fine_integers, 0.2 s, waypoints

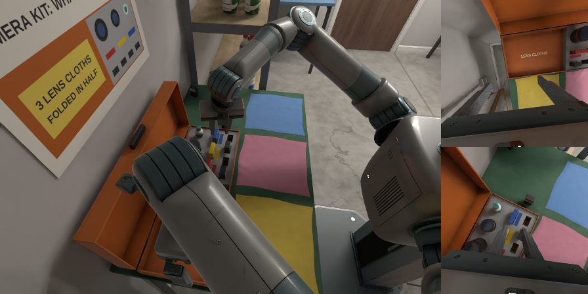R 643 -137 922, 12 -29 -95, -95 -30 -3, 38. L 622 284 1019, 0 0 -100, 0 -100 0, 128. Base. Camera 535 423 1503, 12 -64 -76, -99 -16 -2
64345,-13658,92152,23698,-17524,4105,3845,62181,28353,101885,31406,7,-23,12800,0,0,0

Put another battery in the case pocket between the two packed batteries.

65909,-19549,92547,24815,-15807,4806,3845,62186,28330,101887,31420,16,-8,12800,-8,-5,-2
